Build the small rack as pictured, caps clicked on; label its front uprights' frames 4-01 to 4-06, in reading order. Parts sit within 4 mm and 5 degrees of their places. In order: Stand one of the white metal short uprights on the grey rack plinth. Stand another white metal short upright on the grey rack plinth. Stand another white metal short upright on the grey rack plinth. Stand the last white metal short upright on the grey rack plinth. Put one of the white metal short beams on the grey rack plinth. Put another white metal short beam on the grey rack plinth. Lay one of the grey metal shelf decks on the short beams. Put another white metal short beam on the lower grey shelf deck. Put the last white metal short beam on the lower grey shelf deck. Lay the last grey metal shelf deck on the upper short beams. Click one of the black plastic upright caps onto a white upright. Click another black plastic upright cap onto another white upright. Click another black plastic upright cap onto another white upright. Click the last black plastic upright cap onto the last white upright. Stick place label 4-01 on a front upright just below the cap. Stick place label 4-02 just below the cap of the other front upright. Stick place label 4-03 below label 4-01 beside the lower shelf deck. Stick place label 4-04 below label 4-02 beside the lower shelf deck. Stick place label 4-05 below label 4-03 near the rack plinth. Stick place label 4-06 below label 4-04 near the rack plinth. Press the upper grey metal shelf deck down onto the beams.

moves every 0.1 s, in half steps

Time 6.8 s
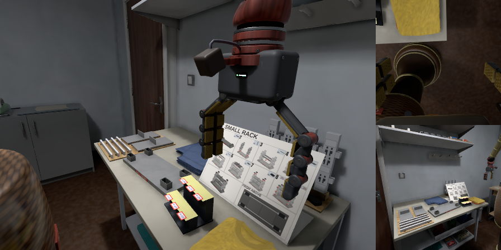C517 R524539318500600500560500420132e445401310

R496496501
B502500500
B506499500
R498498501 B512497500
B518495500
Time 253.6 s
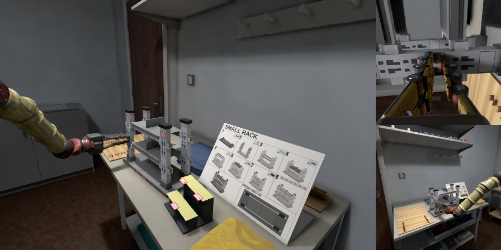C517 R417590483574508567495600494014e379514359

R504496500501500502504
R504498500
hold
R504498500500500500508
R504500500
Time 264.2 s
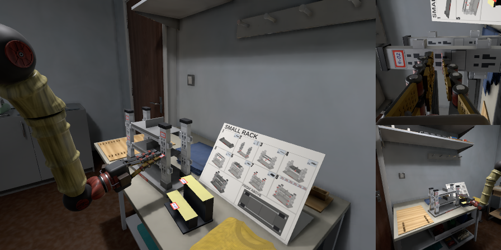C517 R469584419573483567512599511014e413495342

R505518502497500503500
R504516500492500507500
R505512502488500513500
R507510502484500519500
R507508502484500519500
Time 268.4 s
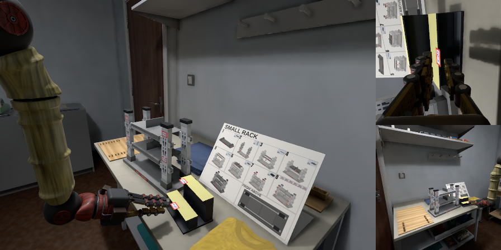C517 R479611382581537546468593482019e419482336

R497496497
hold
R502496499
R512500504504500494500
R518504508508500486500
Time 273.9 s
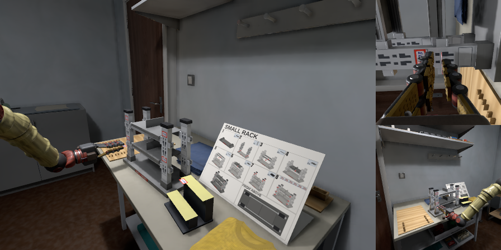C517 R411598478574500568499600500013e376525355

hold
hold
hold
hold
hold
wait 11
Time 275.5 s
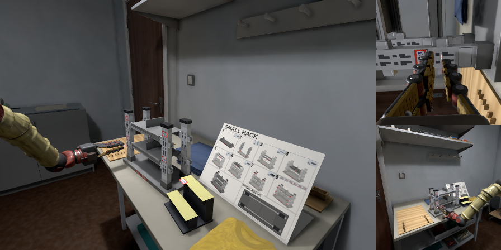C517 R411598478574500568499600500013e376525355

hold
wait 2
R507496502
R514502508
R514510508
R507518502
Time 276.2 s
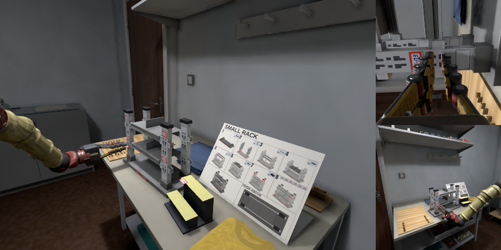C517 R414600480574501568499600500013e377529355

R504520499
R504520499
R504520499498500501500
R504518499495500504500
R506514500491500510500
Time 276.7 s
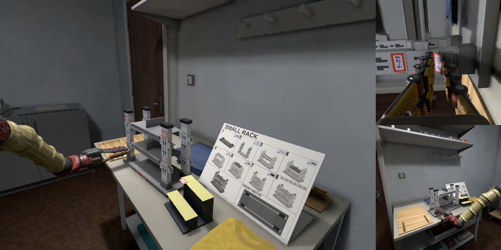C517 R414608481574504567497600497013e378537354

R506512500488498515500
R507504502488498513500
R509502501491500510500
R510498503
R508496504499500503500
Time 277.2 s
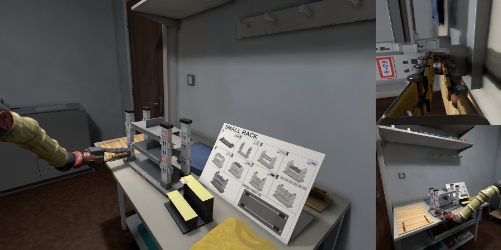C517 R416610482573515567489599490014e379531356

R507494502
hold
hold
R504496499497500503504
R504498499495500504500
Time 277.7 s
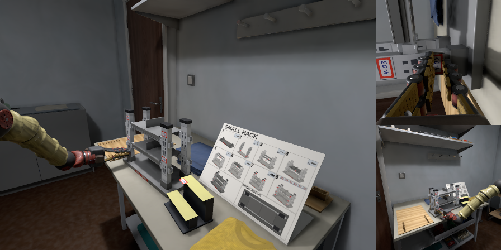C517 R416610483573517567487599489013e379530357

R504498499497500503500
R504498499499500503507
R504496499494500507500
R504494499490500512500
R504492499491500510500
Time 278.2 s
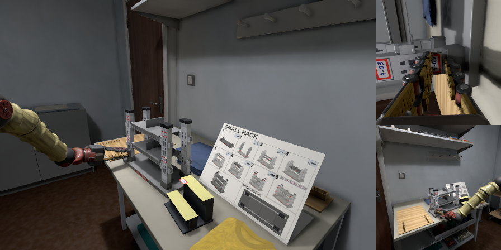C517 R416610482571525566482597483020e380525358

R506494500
hold
hold
R491494486
R478494470
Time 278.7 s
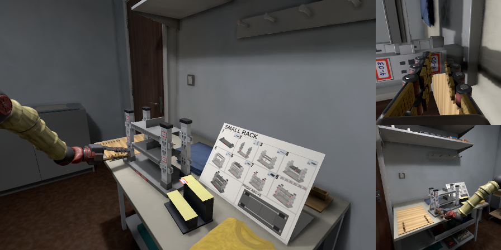C517 R415610481571526565481597482021e379522358

R478488442501502502500
R494482419499504503500
R524478408499506503500
R550480405499508503500
R564480408497510503500
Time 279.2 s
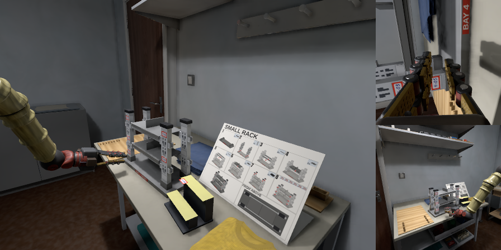C517 R420607459573528563478596482021e379503356

R569480410497510503500
R570478412496508501500
R572478413496508501500
R574476417498508501500
R576476418498510501500e542474470
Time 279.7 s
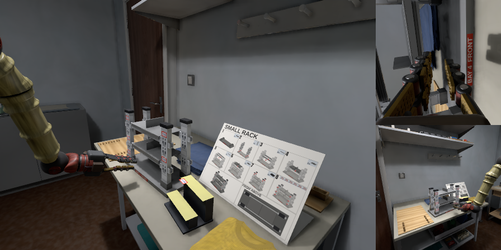C517 R439602437576532557474595481021e389486351

R579478420499508503500
R580476421499508503500
R580480421498508501500
R580482423498508501500
R580486423499508503500
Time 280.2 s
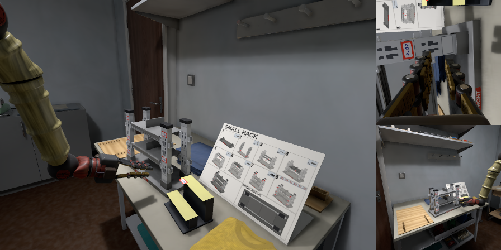C517 R461598416578535552471594481021e402476343

R581486425499508503500
R582488427498508501500
R583490435498506501500
R576500459498506501500
R565506485498504501500
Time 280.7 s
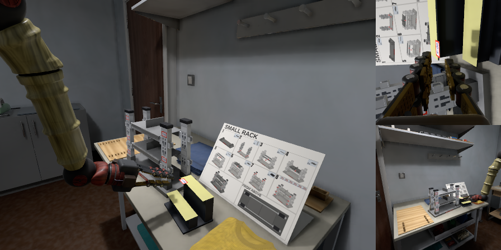C517 R482597401580537547468593481021e417471337

R537508497
hold
R499494496
hold
R500496496502500499500
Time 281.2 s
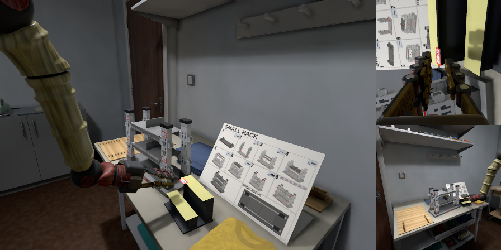C517 R485598401580537547468593481021e421472337

R510502503505500492500
R520506508510500486500
R521508509509500484500
R518504508508500486500
R517504506507500489500
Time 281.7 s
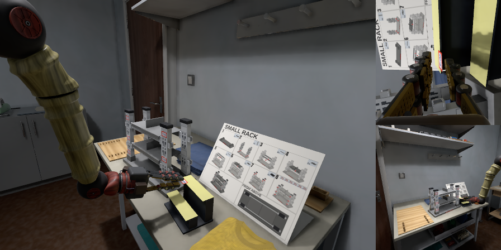C517 R490600404584525549479597487021e422482339

R515502505505500492500
R507500502504500494500
hold
hold
R501496497500500500479
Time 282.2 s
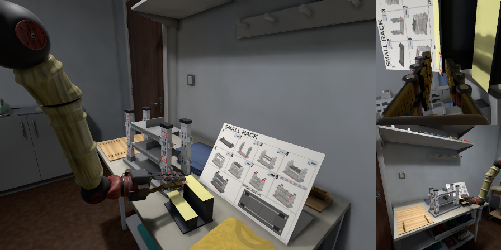C517 R492601405585521549482598490021e423487339

R501496497
hold
hold
hold
hold
